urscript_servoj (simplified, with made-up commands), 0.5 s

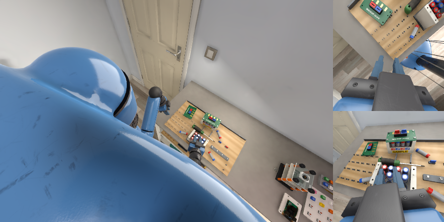R joints -55 -23 107 -50 -41 61, 379 16 98, 81 29 -50, 34 -94 0, 25. L joints 28 -8 124 20 -111 -72, 378 294 156, 20 -25 -95, -79 -61 0, 30. Torso joints 766. Base. Camera 79 43 874, 36 32 -88, 66 -75 0
right: servoj([-0.9560, -0.4024, 1.8617, -0.8706, -0.7081, 1.0701])
right: rq_move(188)
left: servoj([0.4863, -0.1452, 2.1568, 0.3427, -1.9309, -1.2625])
left: rq_move(175)
set_torso([0.766])
set_base([0.000, 0.000, 0.0000])

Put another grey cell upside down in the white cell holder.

right: servoj([-0.9110, -0.4349, 1.9854, -0.7112, -0.8208, 1.1684])
right: rq_move(175)
set_base([0.000, 0.000, -0.0001])
